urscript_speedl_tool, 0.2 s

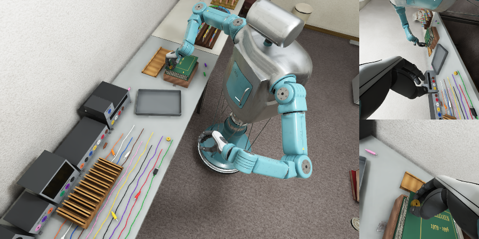R -5 981 1080, 0 100 -1, -75 0 66, 17, tips 16 30 124, 24 61 126, 6 62 125. L 139 809 415, -67 73 12, 5 21 -98, 15, tips 15 -32 125, 24 -62 125, 6 -62 126. Base. Camera 1110, 4 83 55, 100 -5 0

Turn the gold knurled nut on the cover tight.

speedl(in_tool([-0.002, -0.003, 0.001, -0.01, 0.03, 1.16]), a=5) # right
rq_move(251) # right
set_thumb([0.000, 0.000, 0.000]) # right
set_index([0.000, 0.000, 0.000]) # right
set_middle([0.000, 0.000, 0.000]) # right
speedl(in_tool([0.000, 0.000, 0.000, 0.00, 0.00, 0.00]), a=5) # left
rq_move(214) # left
set_thumb([0.000, 0.000, 0.000]) # left
set_index([0.000, 0.000, 0.000]) # left
set_middle([0.000, 0.000, 0.000]) # left
set_base([0.000, 0.000, 0.00])
